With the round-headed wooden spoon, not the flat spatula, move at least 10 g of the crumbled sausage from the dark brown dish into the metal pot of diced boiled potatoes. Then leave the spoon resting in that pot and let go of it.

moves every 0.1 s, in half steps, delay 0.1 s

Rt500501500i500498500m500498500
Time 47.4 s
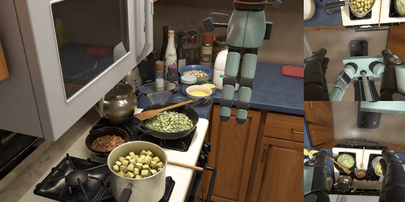C528 R576575485500600500468500405152t500408677i515590678m485590678e658537474 L546571394500600500532500595152t500592677i515409678m485409678e600534331

Rt500493496i500499500m500499500
Rt500493496i500484505m500484505
Rt500496497i500484505m500484505
Ri500484504m500484504
Rt500502500i500484503m500484503
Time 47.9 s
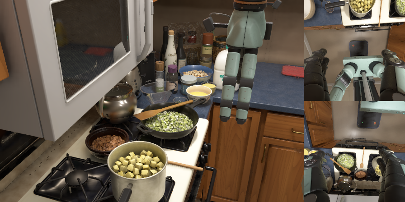C528 R576575485500600500468500405148t500403673i515574683m485574683e658537474 L546571394500600500532500595152t500592677i515409678m485409678e600534331

Rt500503501i500484502m500484502
Rt500504502i500484502m500484502
Rt500505502i500484501m500484501
Rt500505501i500484500m500484500
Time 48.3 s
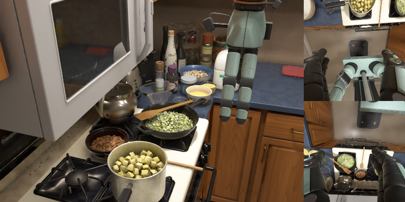C528 R576575485500600500468500405129t500406674i515558685m485558685e658537474 L546571394500600500532500595152t500592677i515409678m485409678e600534331

Rt500504501i500484500m500484500
Rt500505501i500484499m500484499
Rt500507501i500484498m500484498
Rt500508501i500484498m500484498
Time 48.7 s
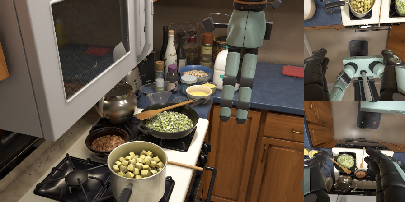C528 R576575485500600500468500405099t500414676i515536684m485536684e658537474 L546571394500600500532500595152t500592677i515409678m485409678e600534331

R494514495496500501500t500509501i500485497m500485497 L499500498
R484536490489500503500t500510500i500485496m500485496 L496500495500498500500
R475558485481500508500t500511500i500485496m500485496 L490500488500496500500
R469574480478500509500t500511500i500485495m500485495 L487500483500494500500
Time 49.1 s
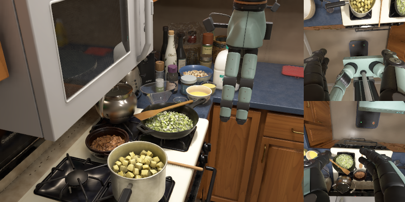C528 R573580483498600494468494405072t500425677i515519681m485519681e658537474 L546571394500600500531500595152t500592677i515409678m485409678e600534330

R466584479474502510500i500486495m500486495 L485500477500492500500
R465590479470502513500i500486494m500486494 L482500476500492500500
R465594479470500513500i500486494m500486494 L482500476500492500500
R465596481470500513500i500487493m500487493 L485500477500492500500
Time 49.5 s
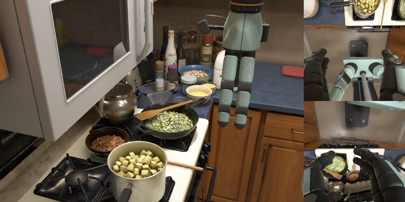C528 R566599478492597476469474409046t500433677i515502675m485502675e658538476 L542571389500600500526500597152t500592677i515409678m485409678e599534328

R464598484470502513500i500487492m500487492 L485500477500492500500
R464598486470502513500i500488492m500488492 L484500475500492500500
R465600488470502513500i500490492m500490492 L484500475500492500500
R467600487470502513500i500492493m500492493 L486500475500492500500
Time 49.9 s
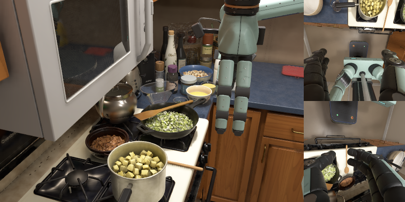C528 R557622474484587453472450418029t500433677i515485664m485485664e651540482 L539571383500600500519499598152t500592677i515409678m485409678e599534326

R467600489470502513500i500495494m500495494 L486500475498492501500
R468602491470500513500i500496495m500496495 L486500475498492501500
R469604493470500513500i500497495m500497495 L486500475500492500500
R469602493470502511500i500498495m500498495 L486500475500492500500
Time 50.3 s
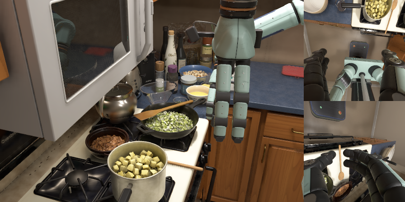C528 R551640471478575438476434429023t500434677i515480658m485480658e639548492 L536571378500600500514500599152t500592677i515409678m485409678e599534324

R471596494472502511500i500498496m500498496 L488500474500492500500
R474586497476502511500t500501500i500498496m500498496 L488498474500492500500
R479570498480502510500t500502499i500498495m500498495 L492498479500492500500
R485554498483502507500t500504499 L493500485
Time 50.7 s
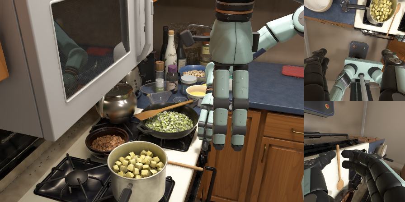C528 R544659470473560425481420443021t500434677i515477653m485477653e628562505 L534571373500600500508500600152t500592677i515409678m485409678e599535322

R492534500491502505500i500499495m500499495
R496514499t500503499i500499495m500499495 L499500496
R499502498i500499495m500499495
R501500498500500500500t500501499i500499495m500499495
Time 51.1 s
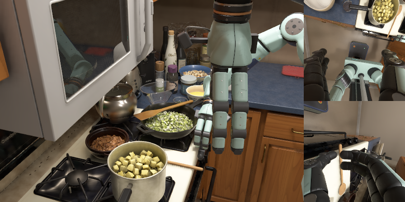C528 R543665469471554421483416448015t500438675i515475646m485475646e626567508 L533571372500600500507500600152t500592677i515409678m485409678e599535322

Rt500501499i500499495m500499495
Rt500501499i500499495m500499495
Rt500502499i500499495m500499495
Rt500503499i500499495m500499495 L500500500
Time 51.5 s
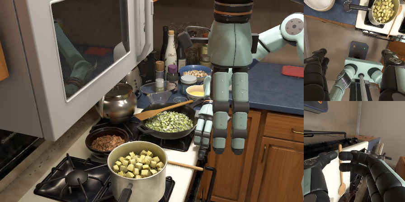C528 R543665469471554421483416448012t500440674i515474640m485474640e626567508 L533571372500600500507500600152t500592677i515409678m485409678e599535322

Rt500503499i500499495m500499495
Rt500503499i500500495m500500495
Ri500500495m500500495
Rt500502499i500500495m500500495
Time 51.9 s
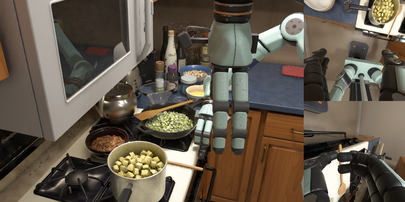C528 R543665469471554421483416448007t500444673i515473633m485473633e626567508 L533571372500600500507500600152t500592677i515409678m485409678e599535322

Ri500500495m500500495
Ri500500495m500500495
R499508498i500500495m500500495
R496522495i500500495m500500495
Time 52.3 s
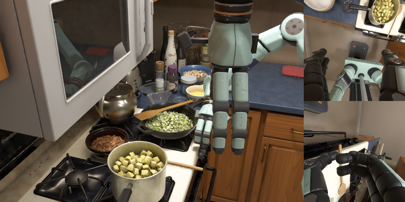C528 R543666469471554421483416448006t500445672i515474626m485474626e626567508 L533571372500600500507500600152t500592677i515409678m485409678e599535322

R494536487i500501495m500501495
R492540479t500501500i500501496m500501496
R490540474i500501496m500501496
R488536468
